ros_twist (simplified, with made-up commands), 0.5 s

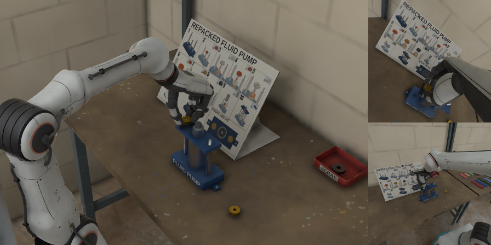R 506 198 165, 0 0 -100, 99 10 0, 20, tips 22 43 177, 34 85 178, 9 85 178, -14 60 80, -31 59 72. Base. Camera -153 -884 1104, 41 68 -60, 86 -52 0

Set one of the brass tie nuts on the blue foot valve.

twist: {linear: {x: 0.001, y: 0.001, z: -0.001}, angular: {x: 0.00, y: 0.00, z: 0.00}}
gripper: {position: 0.038}
thumb: {thumb_x: -0.003, thumb_y: -0.048, thumb_z: 0.007}
index: {index_x: 0.003, index_y: 0.033, index_z: 0.005}
middle: {middle_x: 0.002, middle_y: 0.036, middle_z: 0.007}
ring: {ring_x: 0.001, ring_y: -0.002, ring_z: 0.007}
little: {little_x: 0.000, little_y: -0.003, little_z: 0.006}
cmd_vel: {linear: {x: 0.000, y: 0.000}, angular: {z: 0.000}}
